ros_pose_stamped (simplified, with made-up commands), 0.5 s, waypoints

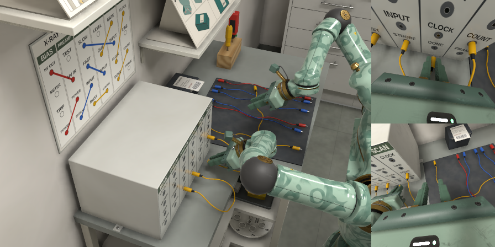R 525 -117 1026, 77 -1 -64, -1 -100 0, 26. L 601 73 891, 77 1 -63, 0 -100 -1, 12. Base. Camera 313 1017 1891, 29 -71 -65, -92 -38 0
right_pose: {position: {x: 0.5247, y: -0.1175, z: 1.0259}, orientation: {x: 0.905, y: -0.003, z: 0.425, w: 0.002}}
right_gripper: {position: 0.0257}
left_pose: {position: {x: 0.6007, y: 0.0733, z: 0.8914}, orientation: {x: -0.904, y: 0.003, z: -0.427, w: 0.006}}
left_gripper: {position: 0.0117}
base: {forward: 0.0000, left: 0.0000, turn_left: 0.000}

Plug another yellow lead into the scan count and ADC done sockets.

right_pose: {position: {x: 0.5248, y: -0.1174, z: 1.0259}, orientation: {x: 0.905, y: -0.003, z: 0.425, w: 0.002}}
left_pose: {position: {x: 0.6242, y: 0.0758, z: 0.8932}, orientation: {x: -0.902, y: 0.002, z: -0.432, w: 0.004}}
left_gripper: {position: 0.0000}
